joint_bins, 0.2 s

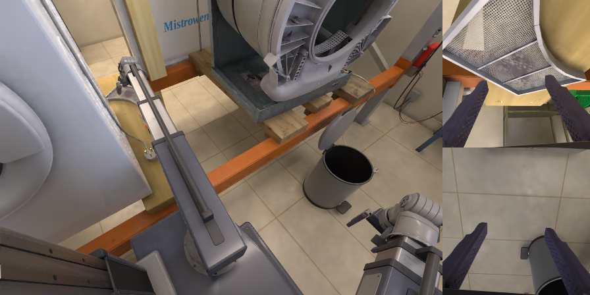R joints -15 30 2 0 -90 17, 468 -61 554, 0 0 -100, 5 100 0, 80. L joints 84 162 166 -15 -55 25, 84 1037 604, -15 60 -79, -97 -25 0, 80. Torso joints 303. Camera 1 63 1245, 34 50 -80, 83 -56 0

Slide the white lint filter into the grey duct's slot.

128 128 128 128 128 128 255 134 127 127 153 131 87 255 128
